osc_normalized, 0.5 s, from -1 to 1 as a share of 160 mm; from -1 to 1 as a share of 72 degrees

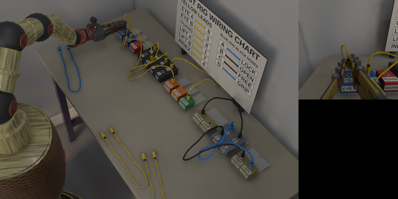R 529 719 91, 91 39 -13, 40 -92 2, 13. Base. Camera 378 -916 1502, 11 62 -78, 99 -17 1

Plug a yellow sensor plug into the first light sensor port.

[0.008, -0.004, -0.055, 0.007, -0.001, 0.000, 1.00, 0.000, 0.000, 0.000]
